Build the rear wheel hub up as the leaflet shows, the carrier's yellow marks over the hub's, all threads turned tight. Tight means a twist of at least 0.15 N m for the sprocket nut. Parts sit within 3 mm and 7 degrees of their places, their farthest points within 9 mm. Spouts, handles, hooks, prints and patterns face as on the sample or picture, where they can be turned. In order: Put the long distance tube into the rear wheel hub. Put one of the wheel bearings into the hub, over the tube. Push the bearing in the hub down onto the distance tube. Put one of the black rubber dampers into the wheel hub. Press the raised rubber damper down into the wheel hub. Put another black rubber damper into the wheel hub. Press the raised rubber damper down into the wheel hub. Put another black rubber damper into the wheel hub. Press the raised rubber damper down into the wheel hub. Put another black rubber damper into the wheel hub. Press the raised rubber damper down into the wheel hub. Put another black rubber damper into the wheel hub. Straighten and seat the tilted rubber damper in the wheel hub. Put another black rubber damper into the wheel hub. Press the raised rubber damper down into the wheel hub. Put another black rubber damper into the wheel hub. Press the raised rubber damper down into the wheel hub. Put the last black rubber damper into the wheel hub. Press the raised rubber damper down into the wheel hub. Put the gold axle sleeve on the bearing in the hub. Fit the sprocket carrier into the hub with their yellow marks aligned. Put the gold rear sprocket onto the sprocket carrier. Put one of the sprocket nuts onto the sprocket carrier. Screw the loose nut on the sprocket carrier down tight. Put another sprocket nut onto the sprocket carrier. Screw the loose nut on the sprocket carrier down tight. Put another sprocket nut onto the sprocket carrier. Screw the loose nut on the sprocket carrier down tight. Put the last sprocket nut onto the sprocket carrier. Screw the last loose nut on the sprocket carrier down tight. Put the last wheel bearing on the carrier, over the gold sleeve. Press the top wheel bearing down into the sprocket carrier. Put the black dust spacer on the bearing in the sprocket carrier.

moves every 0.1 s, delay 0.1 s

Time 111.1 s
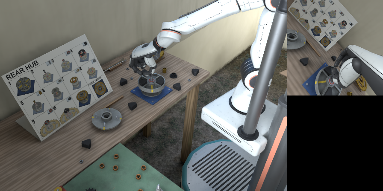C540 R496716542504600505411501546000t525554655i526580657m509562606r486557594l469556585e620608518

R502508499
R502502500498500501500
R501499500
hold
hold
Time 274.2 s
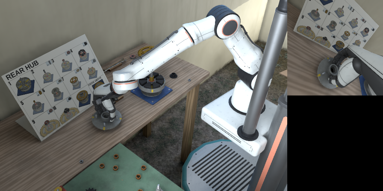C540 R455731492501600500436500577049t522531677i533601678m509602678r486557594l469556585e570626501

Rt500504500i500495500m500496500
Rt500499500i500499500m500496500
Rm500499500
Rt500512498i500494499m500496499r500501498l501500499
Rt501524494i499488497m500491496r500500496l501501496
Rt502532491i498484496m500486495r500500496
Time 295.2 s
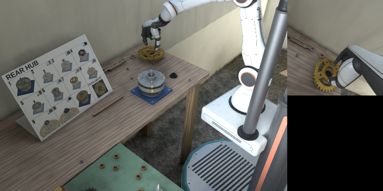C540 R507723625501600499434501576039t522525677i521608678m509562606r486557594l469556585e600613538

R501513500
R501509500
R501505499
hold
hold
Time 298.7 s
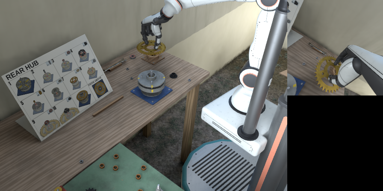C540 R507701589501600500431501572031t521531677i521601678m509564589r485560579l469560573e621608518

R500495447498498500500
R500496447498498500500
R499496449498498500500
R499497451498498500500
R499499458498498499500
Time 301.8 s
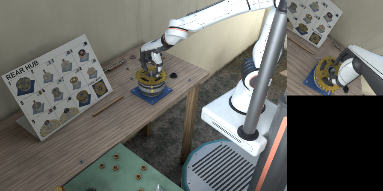C540 R506711546502600500427501568031t521531677i521601678m509564589r485560579l469560573e629608517

R502498501500502500500
R501498502500502500500
hold
R500498501
R499499500
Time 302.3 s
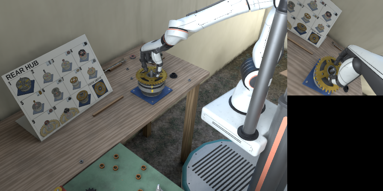C540 R506711546502600500428501570031t521531677i521601678m509564589r485560579l469560573e629608517

R500500500
R502501500500499500500
hold
hold
R501497500
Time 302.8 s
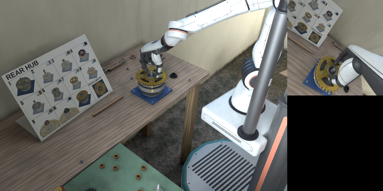C540 R506712546502600500428501569031t521531677i521601678m509564589r485560579l469560573e628608517

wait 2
R501500500
R501503500
R501504500
R501505500t503532491i505469491r500501500
R501503501t502523494i503478494m500499504r500499502l501499502
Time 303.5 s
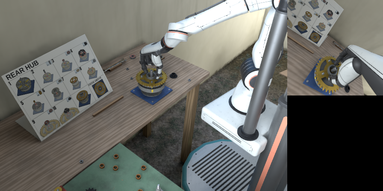C540 R506714546502600500428501569031t521531677i521601678m509564589r485560579l469560573e627608518

Rt501507498i501494498m500497510r500498509l501498504
Rt500496500i500506500m500501511r500498508l501497510
Rt500494500i500508500m500498511
Rt500494500i500509500m500500507r501498505
Rt500495500i500507500m500499505r500498505l500500502
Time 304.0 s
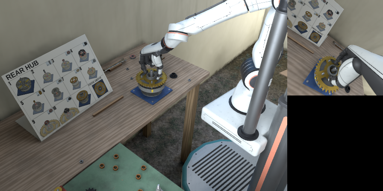C540 R506715546502600500428501569036t521527677i521607678m509562603r486558588l469556582e627608518

Rt501496500i501501500r500500503l501499502
Ri501498500r500501502
Ri500498500
Rr500500501
hold
Ri500499500
R501498500t500496500i500503500
R501490500
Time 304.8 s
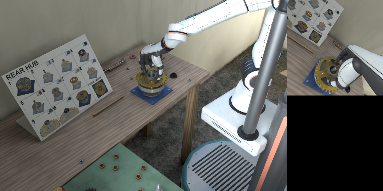C540 R506715546502600500428501569042t522522677i521609678m509562606r486557593l470555585e627608518

R501480500
R501473500t499500500
R501474500t500501500
R501484501
R500494501t500501500
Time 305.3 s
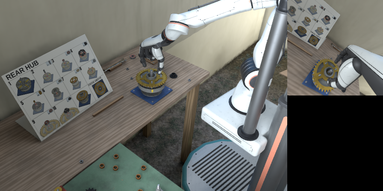C540 R506704546501600500428501569045t521520677i521612678m509562606r486557593l470555585e631609517

hold
hold
Ri500501500
Rt500496501i500506501
Rt500485502i500518502
Rt500475501i500526501
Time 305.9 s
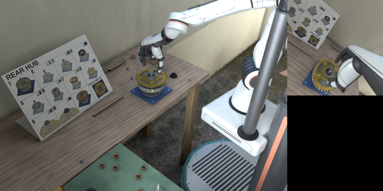C540 R506704546502600500428501569055t521514678i521620679m509562606r486557593l470555585e631609517

Rt500474498i500524498
Rt500479496i500517496
hold
Rt500495499
hold
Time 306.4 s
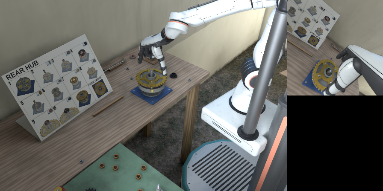C540 R506704546502600500428501569098t521484675i521645677m509562606r486557593l470555585e631609517

hold
hold
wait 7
R501495500t500507501i500497501
R501490501500498501500t500513501i500491501
R498487505500495501500t500515501i500489501
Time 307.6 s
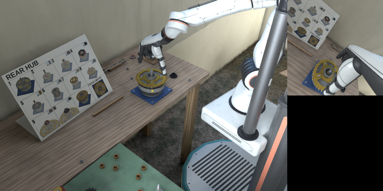C540 R506702546501600500427501568088t521492677i521640679m509562606r486557593l470555585e632609517

R495488510500492500500t500512500i500490499
R492494514500491500500t500512500i500491499
R491501516500490501500t500512500i500490500
R490506517500490501500t500512500i500487500
R491508517501490501500t500511500i500488500
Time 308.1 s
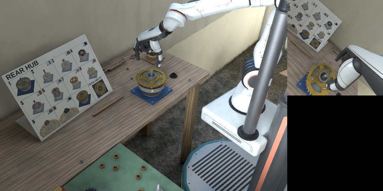C540 R501701553501600500416501554058t521513677i521622678m509562606r486557593l470555585e629608516

R491509516501490502500t500509497i500489495
R491509516500490502500t500509492i500488486
R491510516500490501500t501510484i502487480
R492510516500490501500t501507486i503490485
R492510515500490502500i502490493
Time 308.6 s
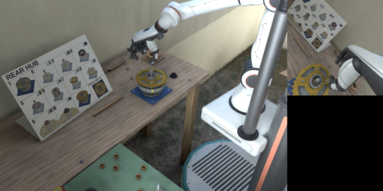C540 R495706561500600500407500536030t523529662i523600658m509562606r486557593l470555585e620608518

R492510516501490502500t501506493i501491499
R491510516501490501500t501511495i501488500
R491510516500490501500i501495500
R492510516500490501500t501507499i501495500
R492510515500490502500t501505499
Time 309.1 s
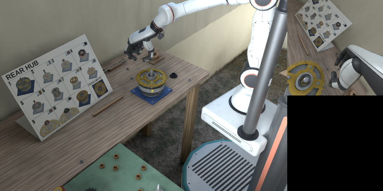C540 R490712570499600501401499517013t524540655i525588657m509561606r486557593l470555585e610609524

R491510515500490502500t500498499i500499499
R492510515500490501500t501502498i501494497m500500498r500500499l500501498
R492509515500490501500t500501500i500499499m500501500r500500501l500501500
R492510516500490501500t500506501r500500501
R491511516500490501500t500502501i499501501m500500501l500500501
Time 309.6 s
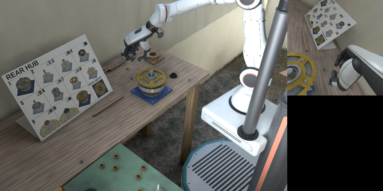C540 R484718578497600500400497497008t524544654i526585656m509562605r486557594l470556584e599612533

R492510515500490501500t501506498i501494498m500500498r500500498l500500498
R492510515500490501500t500502500i500500501m499500500r499500500l500499500
R492510515500490501500t500504499i500497499m500500499r500500499l501500499
R491510515500490501500t499500501i499503501m500500501r500500501l501500501
R492510515499490501500m500500501
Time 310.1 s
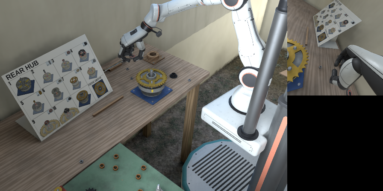C540 R480724586496600499402496480002t525549654i526583656m509562604r486557593l470556584e590616541

R492510515499490501500t500499501
R492511515500490501500
R492510513500491501500
R493509512500492501500
R494508511500492501500
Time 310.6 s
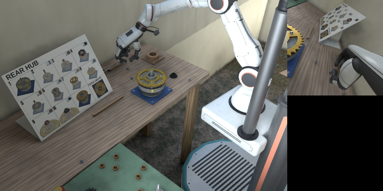C540 R474730594496600498408495460004t524548655i525585656m509562605r486557594l470556584e579626553

R496507509500493500500
R497506506500495500500
R498505504500497501500
R500502502
R501499501500499500500
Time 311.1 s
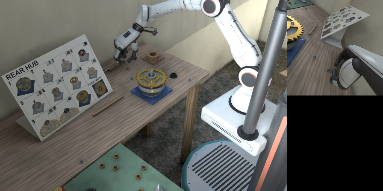C540 R472734597495600497412494452004t524548655i525585656m509562605r486557594l470556584e575631558

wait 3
Rm499500500
Ri500501500
hold
R501499499
Ri500500501
hold
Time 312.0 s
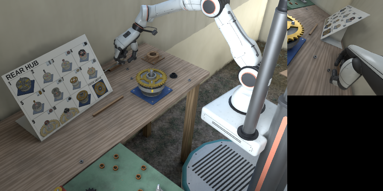C540 R472734597496600497413495452005t524548655i526585657m508562605r486557594l470556584e575631558

Ri501500500
R502502499
R503508496
R504513494
R504515494
R504514496
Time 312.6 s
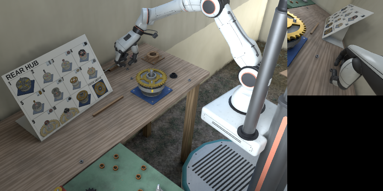C540 R473739595496600497413495452004t524548655i527585656m508562605r486557594l470556584e574632557

R503511498i499500500m501500500
R502506499
hold
Ri499500500
R501499500t500503500i500498500
Rt500505500i500495500
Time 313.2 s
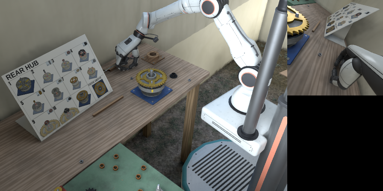C540 R473742594496600497413495452004t524548655i525585656m509562605r486557594l470556584e574632558

hold
Rt500504500i500495500
Rt500503500i501495500
Rt500500499i500498499r500500499
Rt501502497i501496497m500500497r500501497l500500497
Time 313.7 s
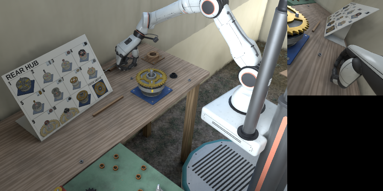C540 R473742594496600497413495452000t524552656i526581658m509562605r486557594l470556584e574632558

Rt501505496i501495496m500499495r500500496l501500496
Rr500500496
Rt501507498i501495498m500500495r500500496l501501496
Rm500500495r500500496
Rm500500496r500501496l500501497
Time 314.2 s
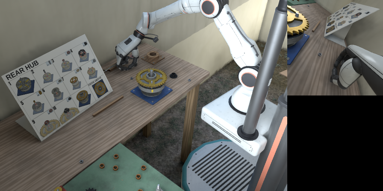C540 R473742594496600497413495452000t525552655i526580657m509562599r486557588l470557579e574632558

Ri501494497m500500496r500501496l500501497
R502498499m500500496r500501496l500501497
R506491495m500500496r499501496l500501497
R511483489500502500500m500501496r499501497l500501497
R518476480500505500500
